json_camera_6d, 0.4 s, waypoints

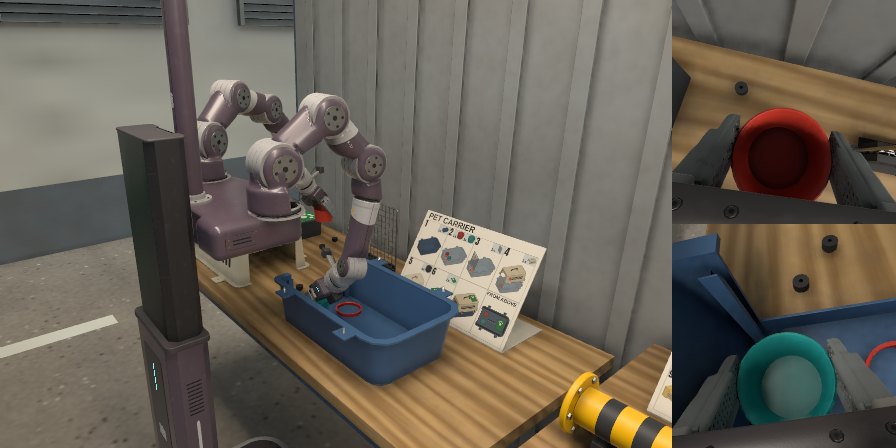R -63 219 1484, -47 49 74, 77 -19 61, 77. L -38 -52 1945, 48 62 63, 63 25 -73, 79. Base. Camera 780, 0 -94 -33
{"right": {"position": [-0.063, 0.219, 1.484], "rotation": [-0.438, -0.852, 0.288, 0.768, -0.188, 0.612], "gripper": 0.077}, "left": {"position": [-0.038, -0.052, 1.945], "rotation": [0.607, -0.747, 0.271, 0.634, 0.250, -0.731], "gripper": 0.079}, "base": [0.000, 0.000, 0.000]}

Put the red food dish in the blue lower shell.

{"right": {"position": [-0.066, 0.224, 1.488], "rotation": [-0.445, -0.850, 0.281, 0.763, -0.195, 0.616], "gripper": 0.068}, "left": {"position": [-0.038, -0.052, 1.945], "rotation": [0.607, -0.747, 0.270, 0.634, 0.251, -0.731], "gripper": 0.068}, "base": [0.000, 0.000, 0.000]}
